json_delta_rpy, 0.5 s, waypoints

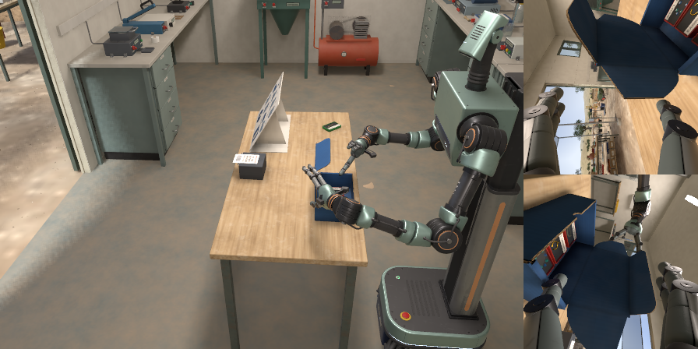R 454 -98 954, 49 87 -4, -22 17 96, 126, tips 0 -72 146, 12 74 147, -12 74 147. L 601 170 1008, 53 -82 -20, -15 14 -98, 126, tips 0 75 145, 12 -74 147, -12 -74 146. Base. Camera 604 1485 1955, 11 -82 -56, -99 -11 -4

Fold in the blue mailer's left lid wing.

{"right": {"position": {"x": 0.4, "y": -2.2, "z": -10.2}, "rotation": {"roll": -0.2, "pitch": 1.1, "yaw": -0.1}, "thumb": {"thumb_x": 0.0, "thumb_y": -23.3, "thumb_z": -12.7}, "index": {"index_x": 0.0, "index_y": -0.6, "index_z": 0.0}, "middle": {"middle_x": 0.0, "middle_y": -0.1, "middle_z": 0.1}}, "left": {"position": {"x": -34.3, "y": -22.6, "z": 0.4}, "thumb": {"thumb_x": 0.0, "thumb_y": 0.1, "thumb_z": -0.1}, "index": {"index_x": 0.0, "index_y": -1.0, "index_z": 0.1}, "middle": {"middle_x": 0.0, "middle_y": -0.1, "middle_z": -0.1}}, "base": {"forward": -0.1, "left": 0.1, "turn_left": 0.0}}
